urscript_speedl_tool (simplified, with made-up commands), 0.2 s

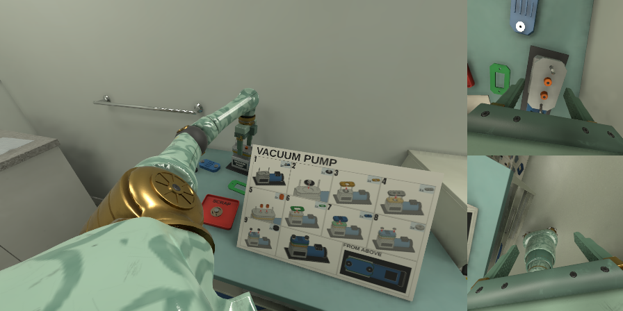R 399 332 -91, 0 100 0, 39 0 -92, 110. L 49 395 668, -2 100 2, 50 -1 87, 78. Base. Head 67 33. Camera 1354, 0 55 84, 100 0 0

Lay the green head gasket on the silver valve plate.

right: speedl(in_tool([0.000, 0.000, 0.000, 0.00, 0.00, 0.00]), a=5)
right: rq_move(0)
left: speedl(in_tool([-0.001, -0.002, -0.033, -0.01, -0.03, 0.00]), a=5)
left: rq_move(75)
set_base([0.000, 0.000, 0.00])
set_head([0.00, 0.00])
